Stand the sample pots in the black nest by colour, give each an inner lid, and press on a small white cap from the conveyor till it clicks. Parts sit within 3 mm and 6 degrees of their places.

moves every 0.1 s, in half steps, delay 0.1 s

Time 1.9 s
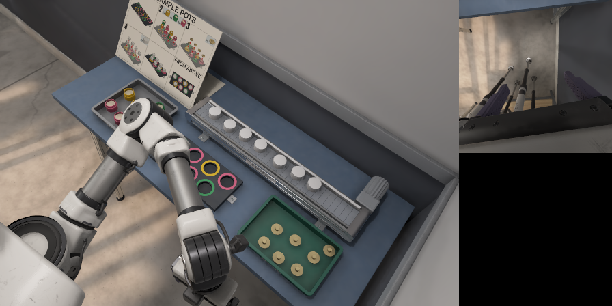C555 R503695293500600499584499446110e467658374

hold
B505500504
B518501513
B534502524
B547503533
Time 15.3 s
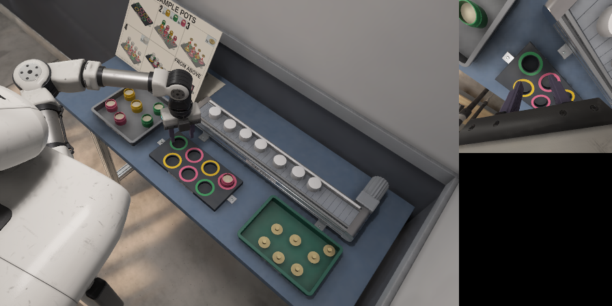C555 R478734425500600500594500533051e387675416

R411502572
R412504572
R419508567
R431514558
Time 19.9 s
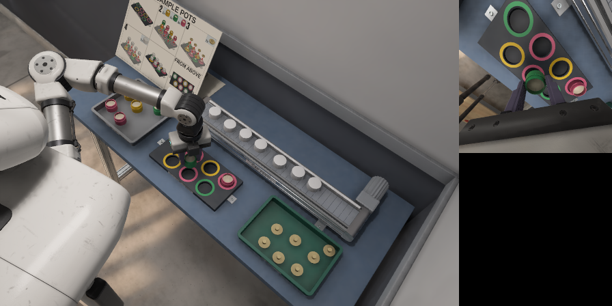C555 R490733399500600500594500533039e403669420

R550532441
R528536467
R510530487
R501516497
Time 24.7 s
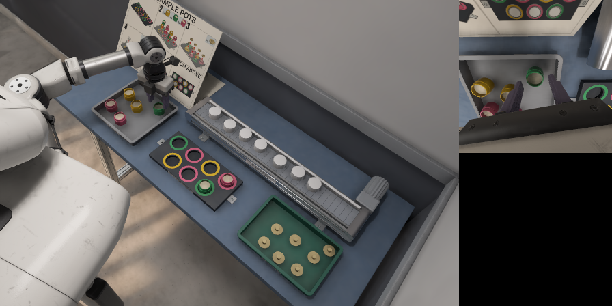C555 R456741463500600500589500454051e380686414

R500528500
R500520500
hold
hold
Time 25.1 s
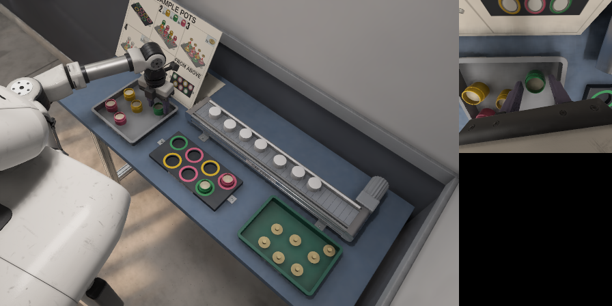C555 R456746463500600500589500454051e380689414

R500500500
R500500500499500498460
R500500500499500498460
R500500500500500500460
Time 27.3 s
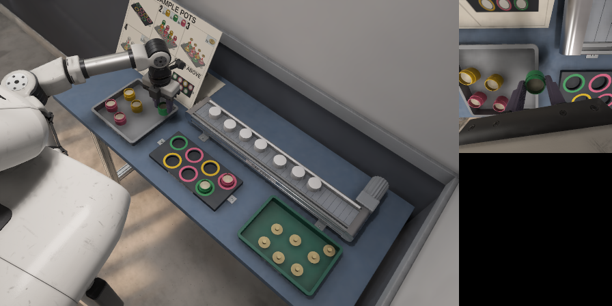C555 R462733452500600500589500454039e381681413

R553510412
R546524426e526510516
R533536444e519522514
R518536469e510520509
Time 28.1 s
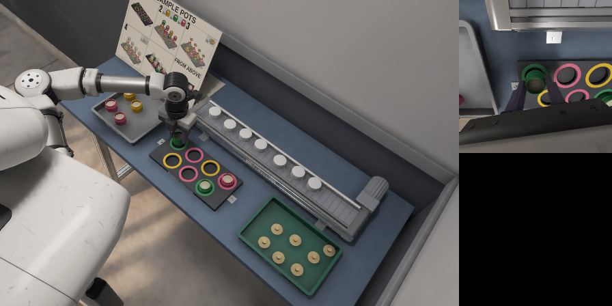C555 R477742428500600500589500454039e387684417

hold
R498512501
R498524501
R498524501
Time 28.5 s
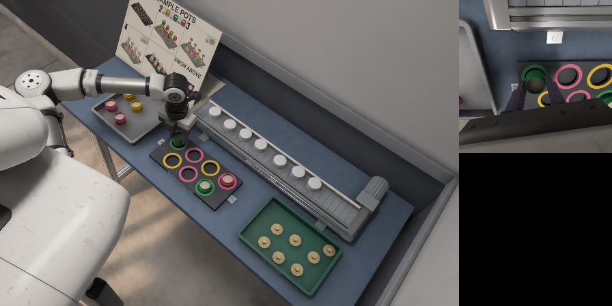C555 R477743428500600500589500454039e387685417

R500516500502500499512
R500508500
R500502500500500500500
R500500500
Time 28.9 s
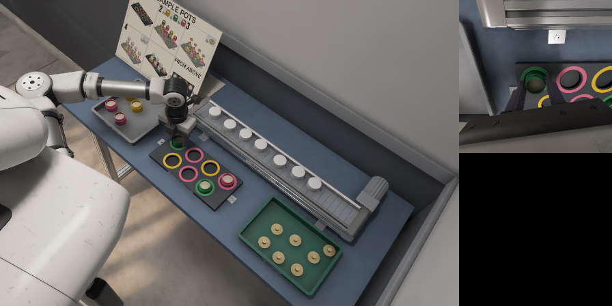C555 R477746428500600500589500454039e386686417

hold
hold
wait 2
R500490500
R498476501
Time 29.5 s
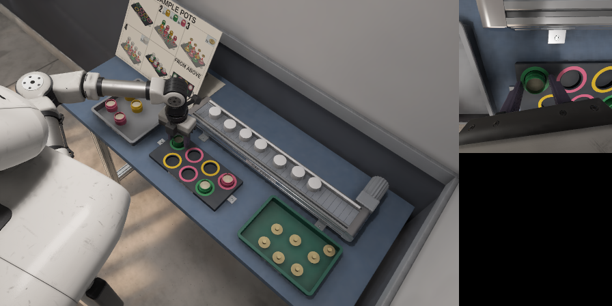C555 R477746428500600500589500454051e386686417

R487458505
R473446513
R445454524
R421472534
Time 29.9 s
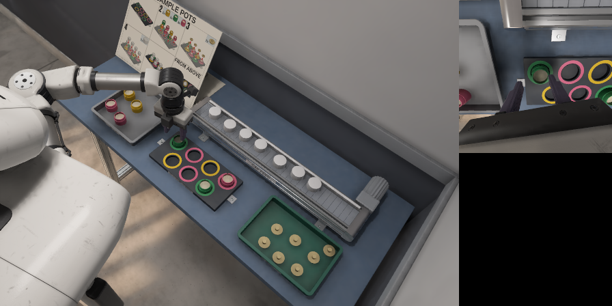C555 R474738429500600500589500454051e384683416

R405488538
R402494539
R402498541
R402500541
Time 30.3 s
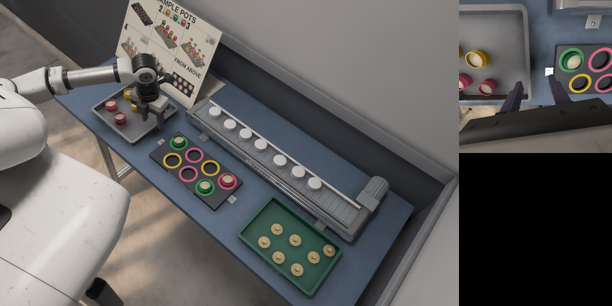C555 R453734438501600500589499454051e370683406

R404502541
R405504538
R415510536
R430516530
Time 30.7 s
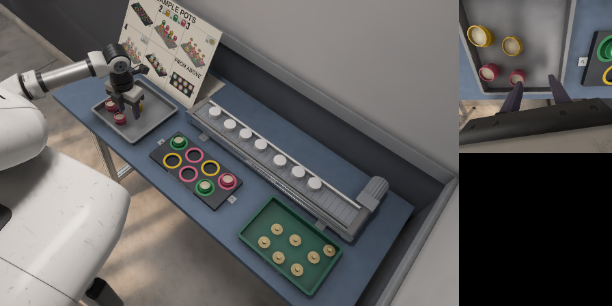C555 R433735446501600500589499454051e359685396

R456518520
R478518509
R493512503
hold
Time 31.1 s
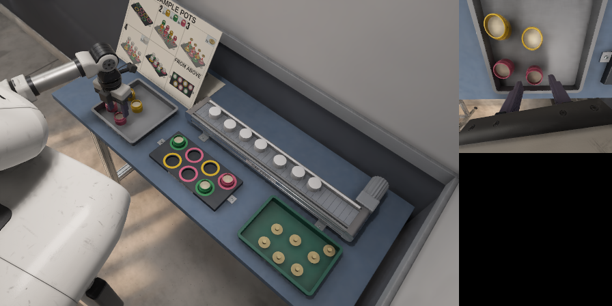C555 R424738449501600500589500454051e355687391

hold
hold
R500510500
R500520500
R498530501
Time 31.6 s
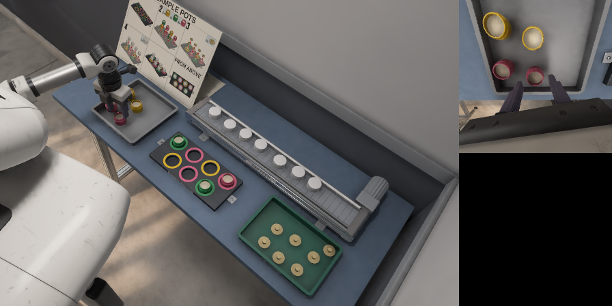C555 R424740450500600500589500454051e355688391

R498532501
R500528500
R502520499
R500510500
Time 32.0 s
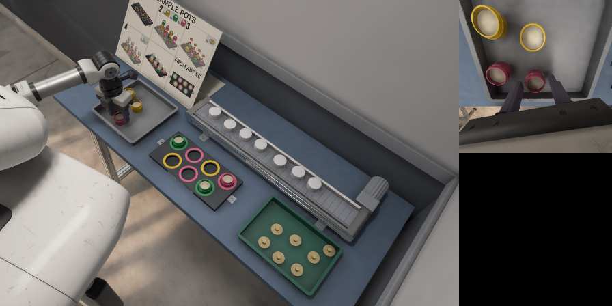C555 R424746450500600500589500454051e354691391

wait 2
R500500500500500500460
R500500500500500500460
R500500500500500500460
hold
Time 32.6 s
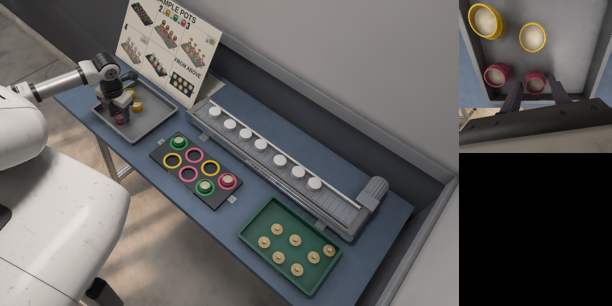C555 R424747450500600500589500454051e354692391

R500500500500500500460
R500500500500500500490
R500500500500500500490
R500500500500500500490
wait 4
R500488500
R502472499
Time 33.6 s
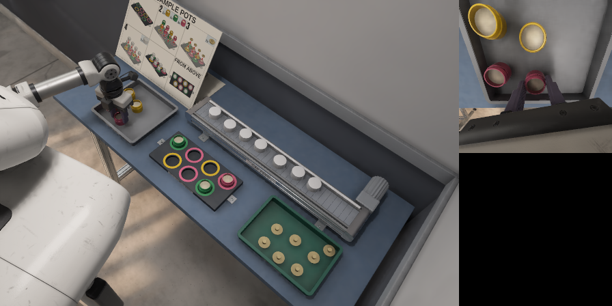C555 R424747450500600500589500454039e354692391

R509450494
R519436484
R545446462
R569466442
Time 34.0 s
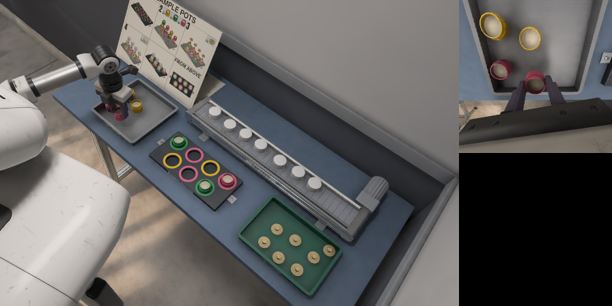C555 R426738448500600500589500454039e355687391

R584486430
R587494426
R588498428
R588500428
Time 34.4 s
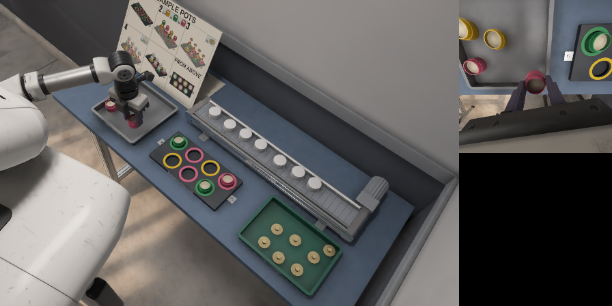C555 R440733436500600500589500454039e360682397

R588502428500500500500
R587500426
R587500426
R586500429
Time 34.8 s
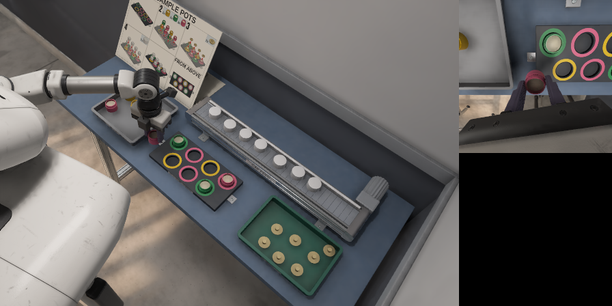C555 R461733419500600501589501454039e371679406

R586502429
R586508429
R574522438
R559534453
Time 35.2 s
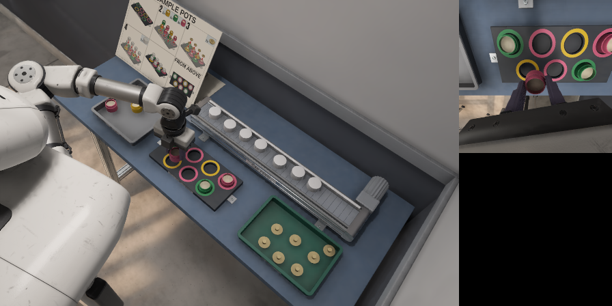C555 R479734404500600501589501454039e390675417

R533534474
R513528490
R501516497
R500506500
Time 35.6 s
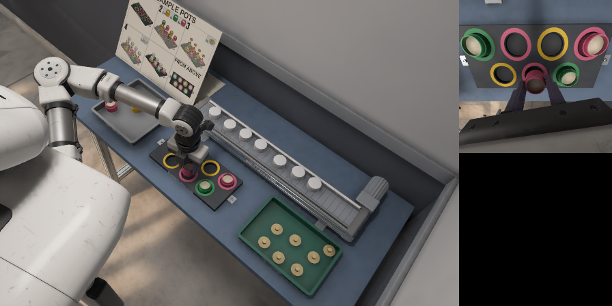C555 R487740397500600500589500454039e400676421

hold
hold
R498514501
R497526503
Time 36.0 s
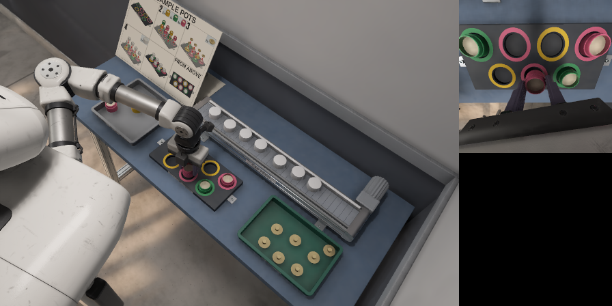C555 R488741397500600500589500454039e400677421

R497526503
R498518501500500500512
hold
hold
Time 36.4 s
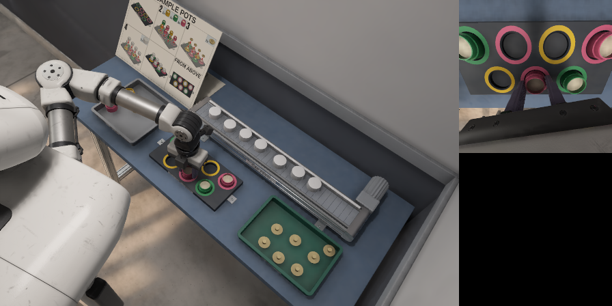C555 R487746398500600500589500454039e400679422

R500500500
hold
hold
R500488500
R499474503
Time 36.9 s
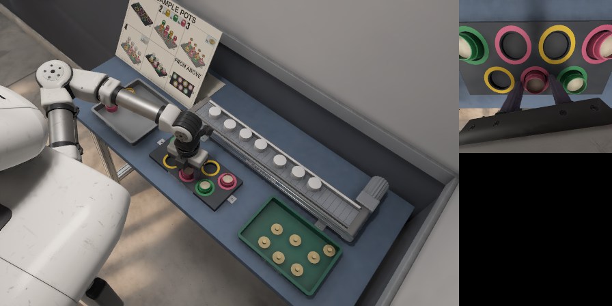C555 R487746398500600500589500454051e400679422

R490456513
R479446528
R461454552
R444472574
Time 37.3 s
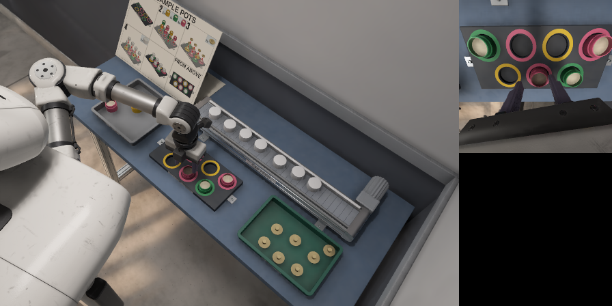C555 R486740399500600500589500454051e396676420

R435488584
R434498587
R434500589
R434502589
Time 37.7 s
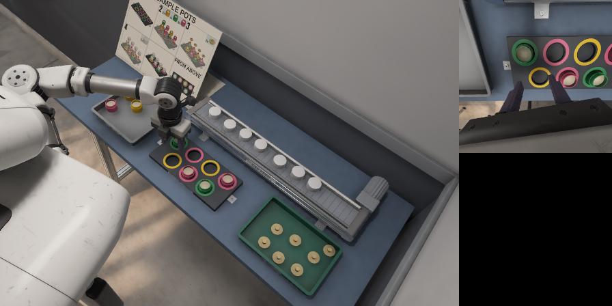C555 R472734417500600500589500454051e381678413

R434502587
R434500587
R434500587
R434500587
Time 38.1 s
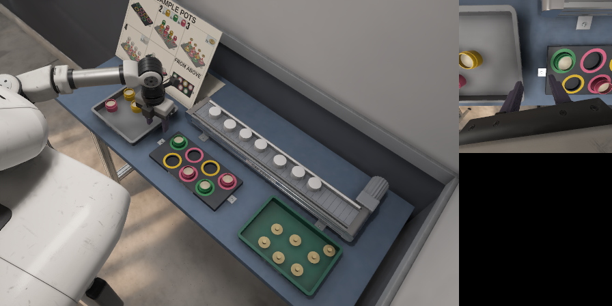C555 R460734434500600500589500454051e372681407

R434502589500500500500
R435502586
R441508578
R451514565
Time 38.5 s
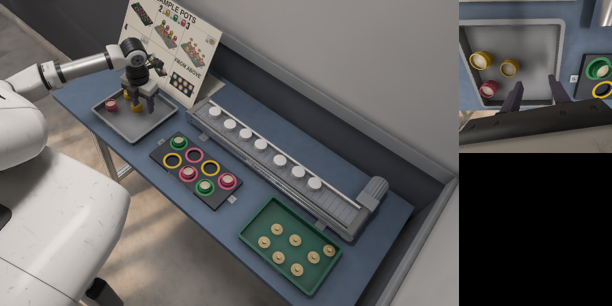C555 R445734452501600500589499454051e368683405

R468518543
R486518523
R495512509
hold
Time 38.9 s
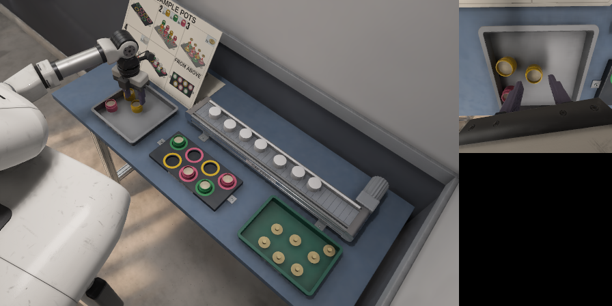C555 R436737464501600500589499454051e368685405

hold
R502500499
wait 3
R502500499
hold
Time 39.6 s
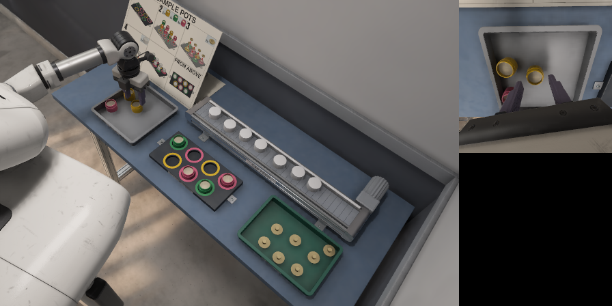C555 R436738465500600500589500454051e368686405

hold
hold
R500510500
R498520501
R498530501
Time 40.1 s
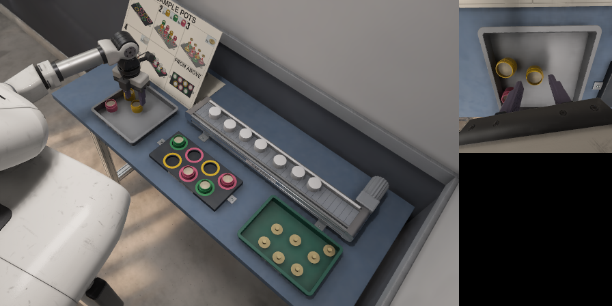C555 R436739464500600500589500454051e368686405

R500532500
R500530500
R500520500
R500510500
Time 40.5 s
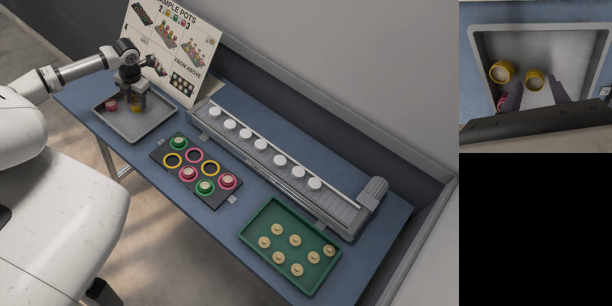C555 R436745465500600500589500454051e367689405

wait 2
R500500500500500500460
R500500500500500500460
R500500500500500500460
hold
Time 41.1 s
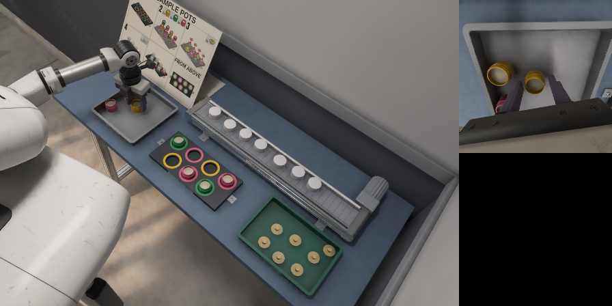C555 R436747465500600500589500454051e367690405

R500500500500500500460
R500500500500500500490
R500500500500500500490
R500500500500500500490
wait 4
R500490500
R502474499
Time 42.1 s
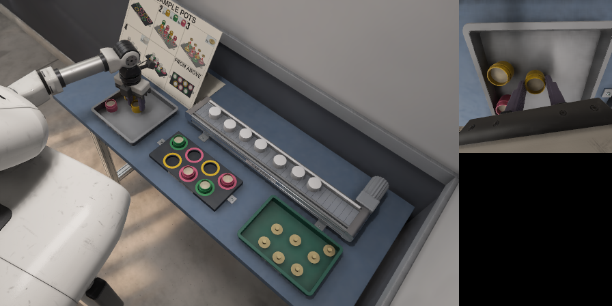C555 R436747465500600500589500454038e367690405

R507450495
R516436485
R541444462
R567464441
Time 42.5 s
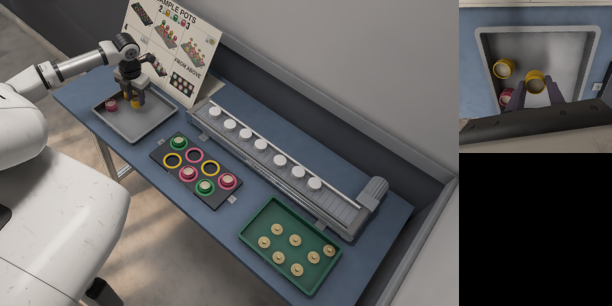C555 R437738463500600500589500454038e368685405

R579484429
R581494429
R582500426
R582500426
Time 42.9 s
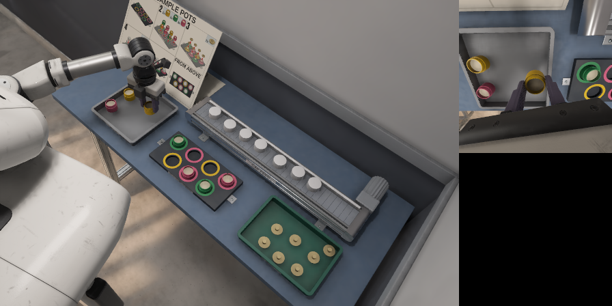C555 R453733450500600501589500454038e372681408

R582500426
R582500426
R582500426
R583500428
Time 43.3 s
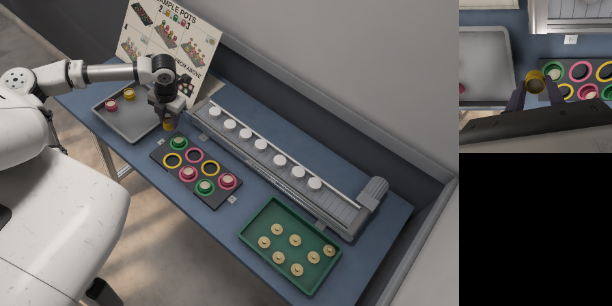C555 R468733436500600500589500454038e382679414

R583500428500500500500
R582500426
R582502426
R579508429
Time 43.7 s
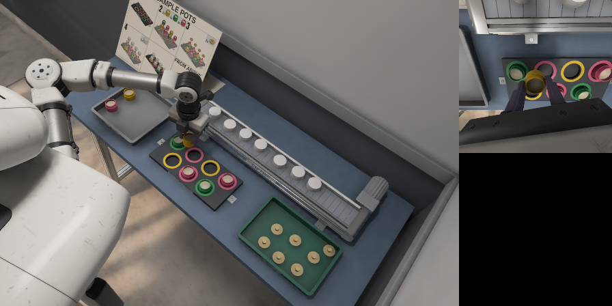C555 R488733418500600500589500454038e398676420

R569522440
R554536452
R530536473
R511530489
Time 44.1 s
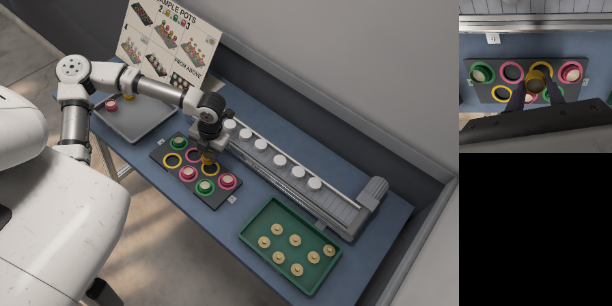C555 R503737405500600500589500454038e415676424

R499516498
hold
R501500502
hold
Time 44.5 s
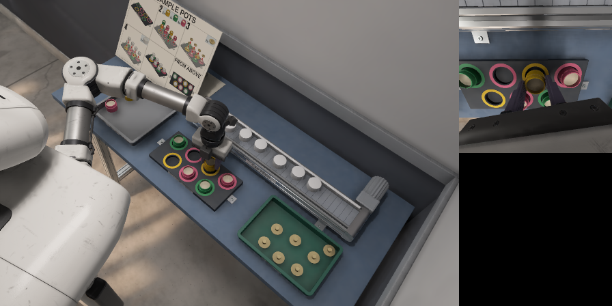C555 R504741404500600500589500454038e416678425

R500502500
R500512500
R500524500
R500524500
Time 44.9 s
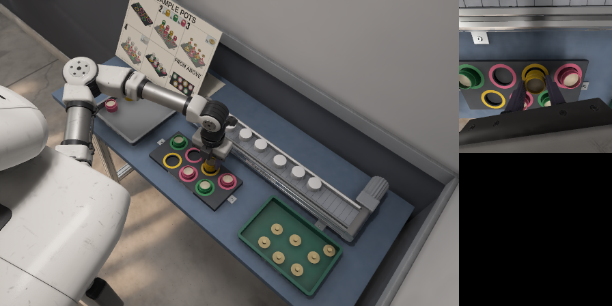C555 R504742404500600500589500454038e416678425

R500518500500500500512
hold
hold
R500500500
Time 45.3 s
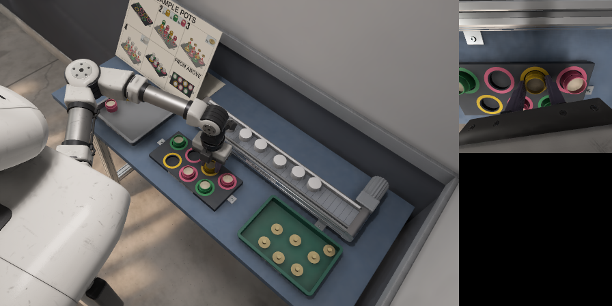C555 R504746404500600500589500454038e417680425

hold
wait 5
R497500499
hold
R500500500
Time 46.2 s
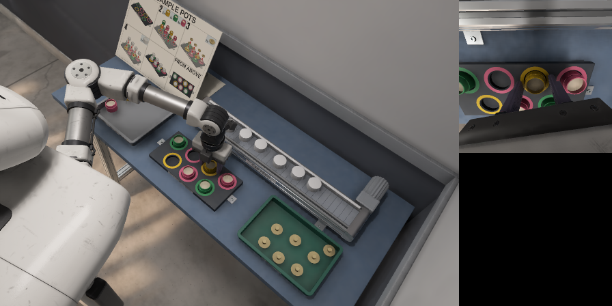C555 R504746404500600500589500454050e417680425

hold
hold
R500488500
R496474501
R487456510500494500500
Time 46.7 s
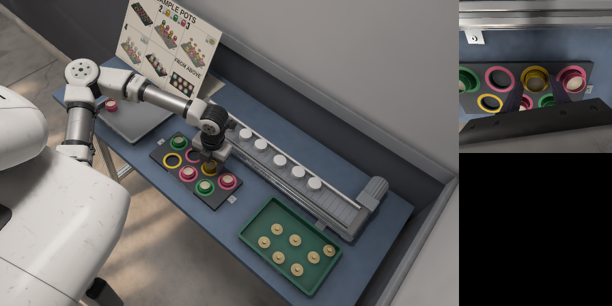C555 R504745404500600500589500454050e416680425

R471446520500486500500
R444454538500478500500
R421472551500474500500
R410488560500472500500
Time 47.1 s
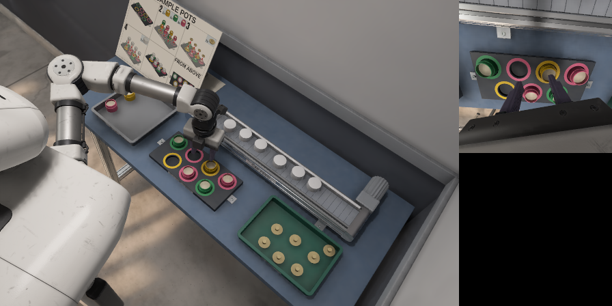C555 R496735410500600500594500465050e408675423

R408496561500472500500
R408500561498472501500
R408502561498472501500
R408502561501472502500
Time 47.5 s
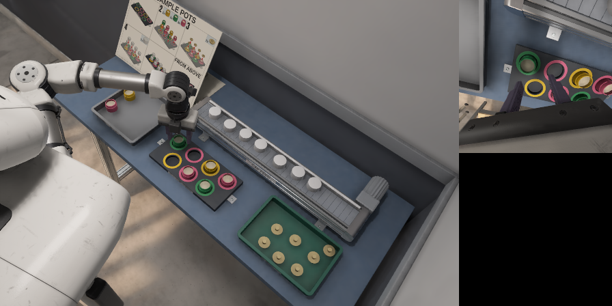C555 R479734421501600500598499482050e388675416

R408500561501472502500
R408500561501472502500
R408500561500472500500
R409500562500472500500
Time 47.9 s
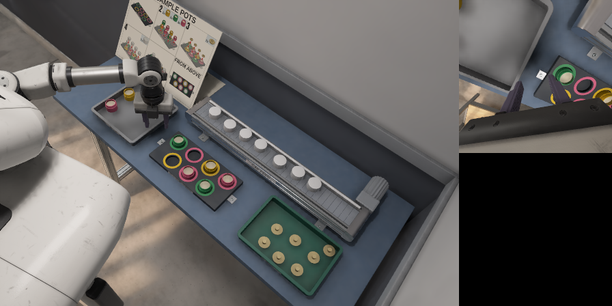C555 R456734436500600500600500505050e372677407

R408500561500472500500
R408500561501472502500
R408500561501472502500
R409502562501472502500
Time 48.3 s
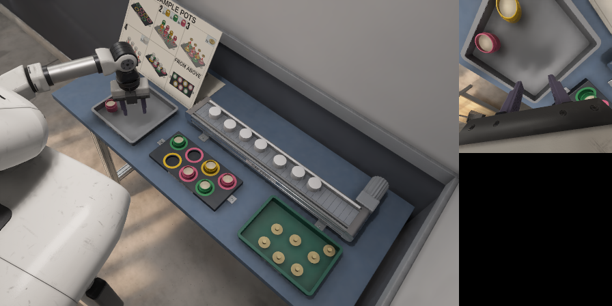C555 R437734449500600500597500526050e362678398

R410504560500472500500
R418508554500472500500
R431514547500474500500
R456518530501478502500
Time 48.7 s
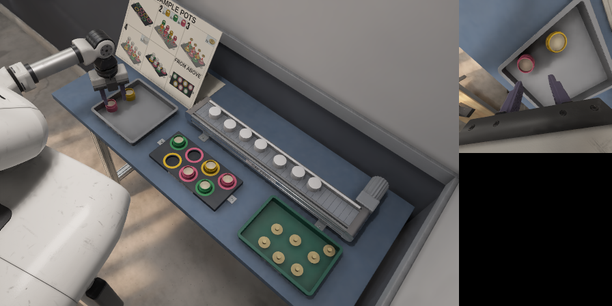C555 R418735461501600499589500545050e358679394

R478520515501482502500
R493512505503490501500
hold
hold
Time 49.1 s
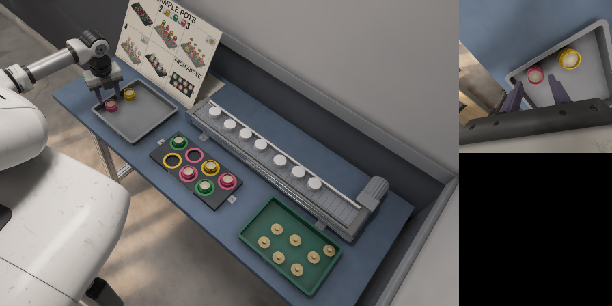C555 R414738464500600500584500554050e357681393

R500500500
R500502500
R500510500
R500520500
R499528503
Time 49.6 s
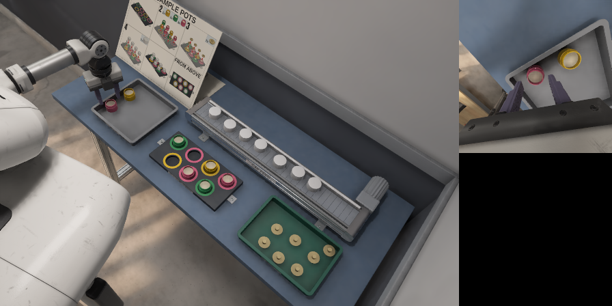C555 R414739464500600500584500554050e357681393

R501532502
R501528502
R500520500
R500510500
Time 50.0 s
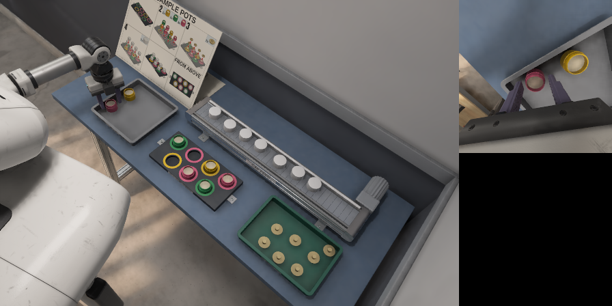C555 R414745464500600500584500554050e357684393

hold
R500500500
R500500500499500498460
R500500500499498498460
